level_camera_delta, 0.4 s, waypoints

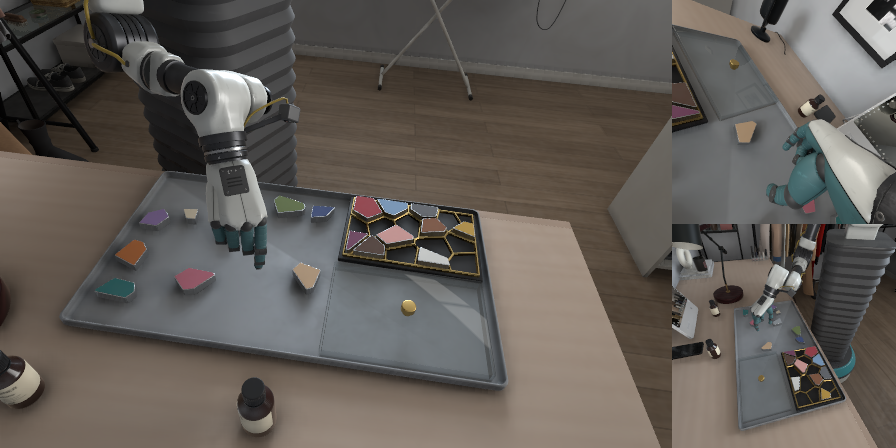R -104 474 432, 0 100 0, 34 0 -94, 36, tips 15 11 124, 15 82 125, 7 43 74, -10 40 66, -21 39 60. Base. Camera 544, 4 70 72, 100 -5 0

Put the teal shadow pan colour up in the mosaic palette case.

R347502462500455500499t500501500i500500500m500500500r500500500l500500500
